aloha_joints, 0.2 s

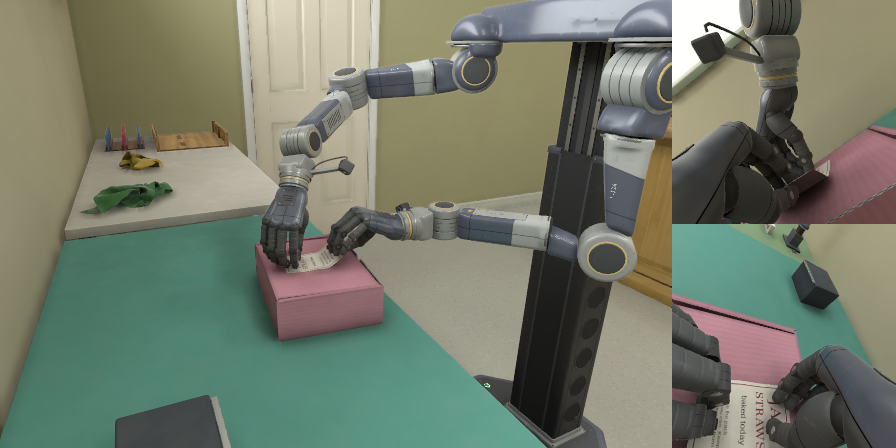R joints 31 80 -104 68 98 -37 -19, 596 -83 95, 0 1 -100, 63 78 1, 16, tips 15 31 124, 21 61 126, 4 62 125, -12 63 122, -28 65 110. L joints -10 7 -43 83 -85 -43 91, 513 -74 105, 77 -13 -62, -61 11 -79, 0, tips 16 -41 123, 21 -52 125, 4 -53 124, -12 -50 121, -28 -51 110. Torso joints 592. Base. Camera 891 715 485, -41 -84 -35, -90 44 0
[-0.178, 0.120, -0.744, 1.454, -1.489, -0.747, 1.588, 0.00, 0.016, -0.041, 0.123, 0.021, -0.052, 0.125, 0.004, -0.053, 0.124, -0.012, -0.050, 0.121, -0.028, -0.051, 0.110, 0.540, 1.398, -1.818, 1.190, 1.711, -0.647, -0.339, 0.16, 0.015, 0.031, 0.124, 0.021, 0.061, 0.126, 0.004, 0.062, 0.125, -0.012, 0.063, 0.122, -0.028, 0.065, 0.110, 0.592, 0.000, 0.000, 0.000]

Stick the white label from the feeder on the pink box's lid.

[-0.180, 0.126, -0.741, 1.468, -1.465, -0.749, 1.561, 0.00, 0.016, -0.039, 0.123, 0.021, -0.054, 0.125, 0.004, -0.055, 0.124, -0.012, -0.053, 0.121, -0.028, -0.054, 0.110, 0.534, 1.388, -1.823, 1.177, 1.710, -0.648, -0.349, 0.17, 0.014, 0.032, 0.125, 0.021, 0.063, 0.125, 0.004, 0.063, 0.125, -0.012, 0.063, 0.122, -0.028, 0.065, 0.110, 0.592, 0.000, 0.000, 0.000]
